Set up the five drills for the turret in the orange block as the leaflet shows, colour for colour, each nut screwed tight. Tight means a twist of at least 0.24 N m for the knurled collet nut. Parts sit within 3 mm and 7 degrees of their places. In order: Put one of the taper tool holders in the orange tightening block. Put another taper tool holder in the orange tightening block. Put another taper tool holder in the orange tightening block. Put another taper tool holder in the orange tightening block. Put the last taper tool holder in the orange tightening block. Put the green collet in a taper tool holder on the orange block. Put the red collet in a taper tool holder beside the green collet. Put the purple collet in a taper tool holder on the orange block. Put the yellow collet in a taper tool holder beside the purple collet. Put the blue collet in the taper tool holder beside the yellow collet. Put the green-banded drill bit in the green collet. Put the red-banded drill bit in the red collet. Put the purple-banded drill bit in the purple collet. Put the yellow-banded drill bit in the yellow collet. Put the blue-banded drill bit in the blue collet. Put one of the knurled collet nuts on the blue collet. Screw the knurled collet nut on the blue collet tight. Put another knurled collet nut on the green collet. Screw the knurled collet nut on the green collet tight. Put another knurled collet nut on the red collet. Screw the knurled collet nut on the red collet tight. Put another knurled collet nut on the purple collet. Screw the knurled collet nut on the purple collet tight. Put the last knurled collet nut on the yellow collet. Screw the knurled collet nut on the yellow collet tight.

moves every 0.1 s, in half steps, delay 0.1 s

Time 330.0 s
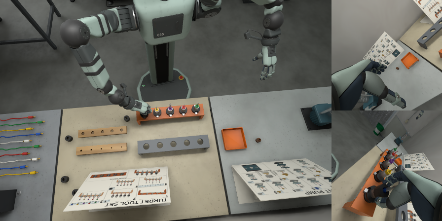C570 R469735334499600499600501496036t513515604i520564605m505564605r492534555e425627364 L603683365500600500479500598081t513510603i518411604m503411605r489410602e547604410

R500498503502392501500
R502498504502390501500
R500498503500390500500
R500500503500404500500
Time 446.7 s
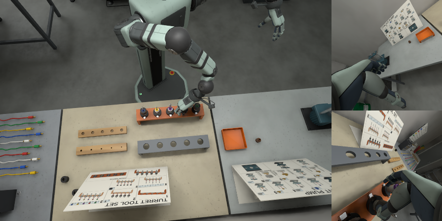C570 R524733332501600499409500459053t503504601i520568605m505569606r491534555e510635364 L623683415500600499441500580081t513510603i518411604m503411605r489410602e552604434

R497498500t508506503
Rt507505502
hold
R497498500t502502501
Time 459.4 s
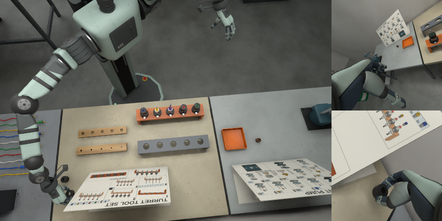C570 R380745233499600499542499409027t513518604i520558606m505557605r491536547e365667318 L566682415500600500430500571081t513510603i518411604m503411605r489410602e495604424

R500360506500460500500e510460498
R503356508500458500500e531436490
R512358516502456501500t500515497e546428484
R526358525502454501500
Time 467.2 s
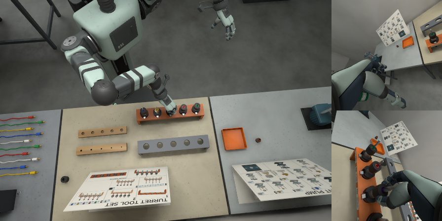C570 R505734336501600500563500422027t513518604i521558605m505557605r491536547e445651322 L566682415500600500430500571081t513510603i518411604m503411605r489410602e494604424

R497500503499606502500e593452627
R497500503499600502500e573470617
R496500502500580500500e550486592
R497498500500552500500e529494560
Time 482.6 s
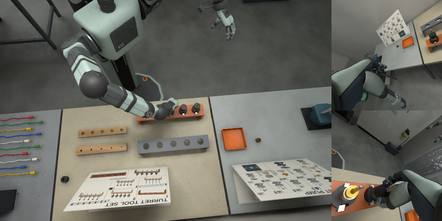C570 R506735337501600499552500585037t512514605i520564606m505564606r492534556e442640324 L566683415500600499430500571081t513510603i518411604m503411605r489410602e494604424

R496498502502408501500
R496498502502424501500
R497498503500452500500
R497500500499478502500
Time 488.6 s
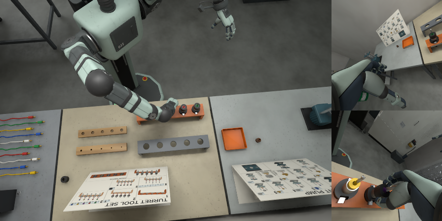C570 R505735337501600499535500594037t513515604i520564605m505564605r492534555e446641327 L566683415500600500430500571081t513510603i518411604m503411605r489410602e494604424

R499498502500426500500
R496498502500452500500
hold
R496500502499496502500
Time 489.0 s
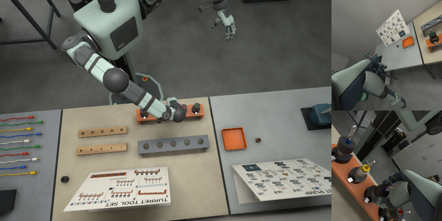C570 R506735337502600500482500598037t513515604i520564605m505564605r492534555e456648332 L567683415500600499430500571081t513510603i518411604m503411605r489410602e494604424

hold
hold
R497498500500504500500m500499500
R497498500500506500500t500504500i500497500m500495500
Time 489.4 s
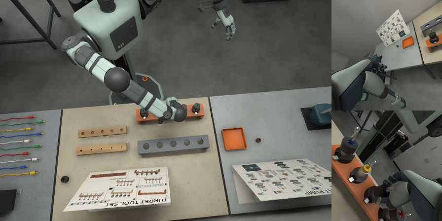C570 R506735337501600499479501598037t513515604i520564605m505564605r492534555e456648333 L566683415500600499430500571081t513510603i518411604m503411605r489410602e494604424

R497498500500508500500t500505500i500496500
R499498502501510498500i500496500m500495500
R499498502501522498500t500501500i500496500m500499499
R499500502500540500500t500499500i500496500
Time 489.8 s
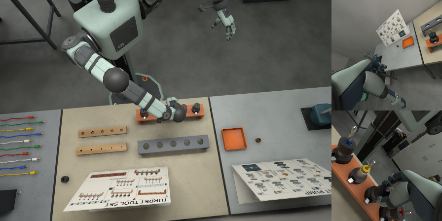C570 R506735337501600500485500599030t513518604i520561605m505560606r492534555e455648332 L566683415500600499430500571081t513510603i518411604m503411605r489410602e494604424

R496500502500568500500t500501500i500501500m500498499
R496498502500592500500t501508499i500499500m500495499r500500499
R497498500500604500500t501515497i499495499m500492498r500500497e433462467
R497498500500606500500t502518495i499492498m500491497
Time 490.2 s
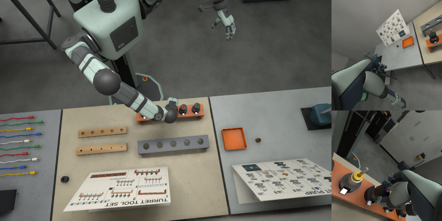C570 R506735337501600500530500595030t512518605i520560605m505560605r492534555e447642327 L566683415500600499430500571081t513510603i518411604m503411605r489410602e494604424

R497498503500606500500t502516496
R497498503500608500500t503516496i499491498m500490497r500500498
R497496503500608500500r500500498
R497498503500608500500i499492498r500500498e502478515
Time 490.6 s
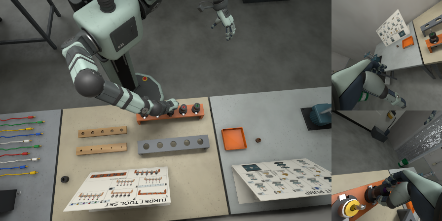C570 R506735337500600500588500548027t511520604i520559605m505559605r492534552e436635324 L566683415500600499430500571081t513510603i518411604m503411605r489410602e494604424

R499498504499604502500r500500498
R499498504499598502500
R500498503499598502500r500501498
R499498502499598502500e578494574
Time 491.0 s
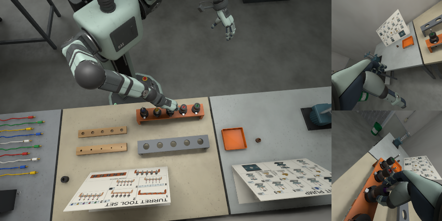C570 R506735337500600500597500476027t512520604i520559605m505559605r492534550e441630330 L566683415500600500430500571081t513510603i518411604m503411605r489410602e494604424

R499498502497602500500
R499498502497606500500r500501499
R500498503499608502500
R499498502500610500500
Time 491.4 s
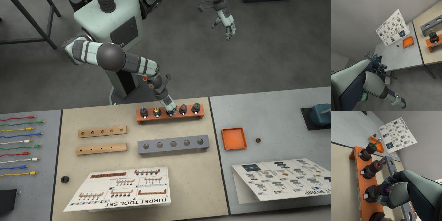C570 R506735337501600500558500418027t513519604i520559605m505559605r492535548e456630346 L566683415500600499430500571081t513510603i518411604m503411605r489410602e494604424

R499498502500598500500
R499498502500582500500
R499498502499554502500
hold
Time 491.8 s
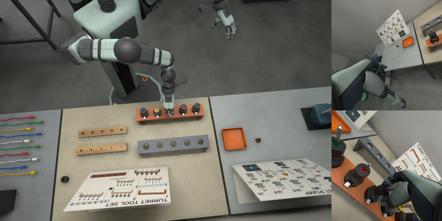C570 R506735337501600500493500400027t512519604i520559605m505558605r492536548e466638356 L567683415500600499430500571081t513510603i518411604m503411605r489410602e494604424

R497498503500506500500
Rt503515496r500501499
Rt502511498i500495499m500493498
R499498502
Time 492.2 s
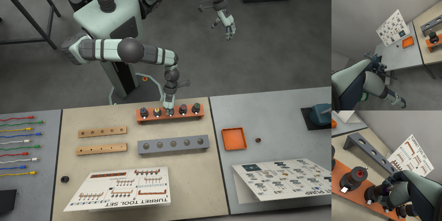C570 R506735337501600500482500402027t512519604i520559605m505559605r492536547e468640357 L566683415500600499430500571081t513510603i518411604m503411605r489410602e494604424

R499498502500502500500t501505499i500498500m500497499
R499498502500508500500t500501500i499500500m500499500r500499501
R499498502500506500500t500499500i499500500m500501500
R499498502500496500500i499500500
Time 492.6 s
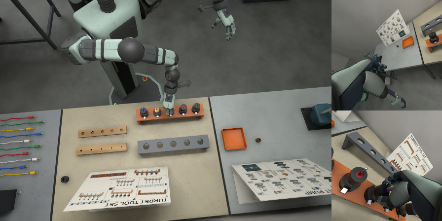C570 R506735337501600500479500402029t512518605i520560605m505560606r492536547e468640357 L566683415500600499430500571081t513510603i518411604m503411605r489410602e494604424

R497498500500488500500t501499500i500501500
R497498500500486500500t500498500i500501500m500501500
R497498500500474500500t500497500i500503500m500503500
R497498500500454500500e481482476
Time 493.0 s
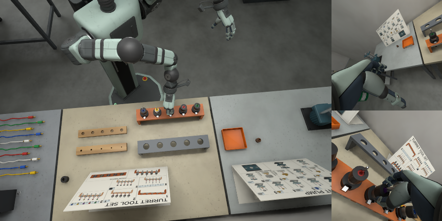C570 R506735337500600500487500401033t512516605i519562605m505562606r492536548e468639357 L566683415500600499430500571081t513510603i518411604m503411605r489410602e494604424

R496500502501432498500i500501500
R496500502501410498500r500499503
R494498500501400498500r500499504
R494498500500396500500r500499505
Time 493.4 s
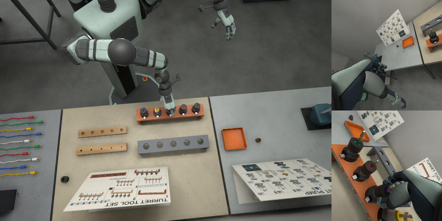C570 R506735338500600500539500408036t512515605i519564605m505564606r492535549e462633351 L567683415500600499430500571081t513510603i518411604m503411605r489410602e494604424

R496498499500398500500r500499505
R497500500501402498500
R497498500501404498500i500501500
R496498499501402498500r500500501
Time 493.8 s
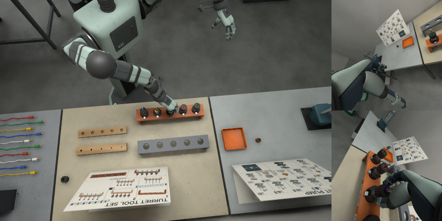C570 R506735337500600500590500456037t512515605i519564605m505564606r492534555e447629336 L566683415500600499430500571081t513510603i518411604m503411605r489410602e494604424

R498498499501398498500
R498498499501394498500
R498500499500394500500
R498500499500392500500
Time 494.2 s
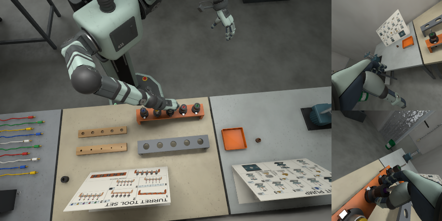C570 R505735337501600499596500527037t512515605i519564605m505564606r492534555e436633325 L566683415500600499430500571081t513510603i518411604m503411605r489410602e494604424

R499500502500392500500
R497498500501394498500
R497498500500396500500
R497500500500396500500
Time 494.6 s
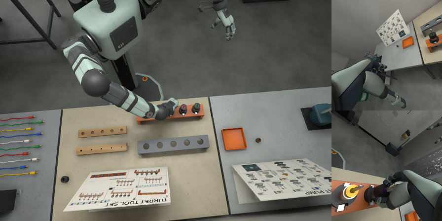C570 R506735337501600500551500586037t512515605i519564605m505564606r492534555e442639325 L566683415500600499430500571081t513510603i518411604m503411605r489410602e494604424

R497500503500402500500
R496500502500418500500
R496498502499440502500
R497498500500470503500
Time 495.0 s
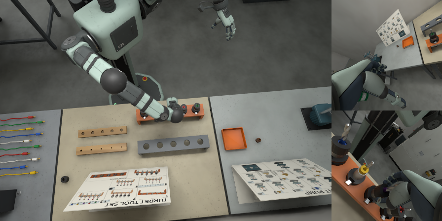C570 R506735337502600500488500599037t512515605i519564605m505564606r492534555e454646331 L566683415500600499430500571081t513510603i518411604m503411605r489410602e494604424

hold
R496500502500500500500
hold
hold
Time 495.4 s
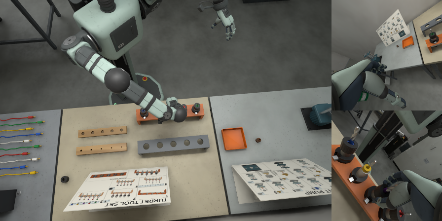C570 R506735337501600500480500598037t512515605i519564605m505564606r492534555e456649333 L566683415500600499430500571081t513510603i518411604m503411605r489410602e494604424

R499498502500502500500t500503500i501497500m500496500
R499498502500504500500t500506500i501495500m500494500
R497500500500508500500i500495500m500494500
R497500500500512500500t501500500i500495500m500494500
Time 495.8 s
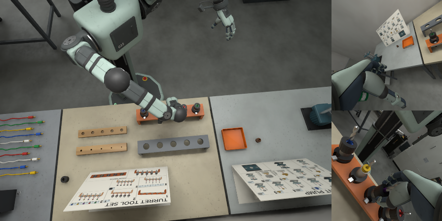C570 R506735337501600500482500598031t512517605i520561605m505560606r492534555e456648333 L566683415500600499430500571081t513510603i518411604m503411605r489410602e494604424

R496498502500524500500i500495500m500499499
R497498500500540500500t501507498i500498499m500496498
R497500500500564500500t501515497i499496499m500494497r500500498
R497500500500584500500t501517496i499495498m500491497e444470467
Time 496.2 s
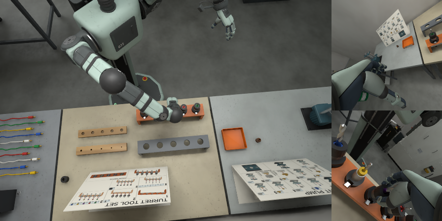C570 R506735337500600500503500600028t513518604i520558605m506560605r492534555e453646330 L566683415500600499430500571081t513510603i518411604m503411605r489410602e494604424

R499498502498596499500t500512498i499496499m499493498r500500497
R499498502498598499500
R499498502500598500500m499492498r500500498
R499498502500598500500r500500498
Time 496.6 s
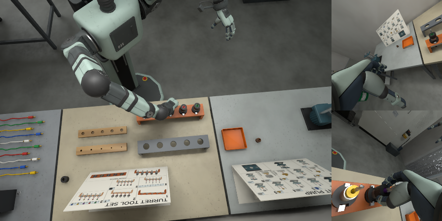C570 R505735337500600499566500575027t512519604i520558605m505560605r492534552e442639325 L566683415500600499430500571081t513510603i518411604m503411605r489410602e494604424

R500498500500598500500
R500498500498598499500t502513497i499495499m500491497r500500498e488482505
R499498502498598499500t502514497i499494499r500500498
R497498500500594500500t502515496m500490497r500500498
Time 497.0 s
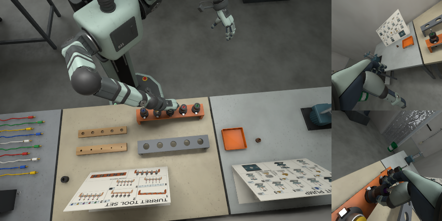C570 R506735337500600500599500514027t512520604i520558605m505560606r492534550e436634324 L566683415500600499430500571081t513510603i518411604m503411605r489410602e494604424

R500498500500584500500t502516495i499493498m500489496r500501498
R500498500498568499500t501516496i499492498
R499498502498538499500t500513497i499493499m500490497
R497498500500514500500t500511498i499495499m500492498r500501499
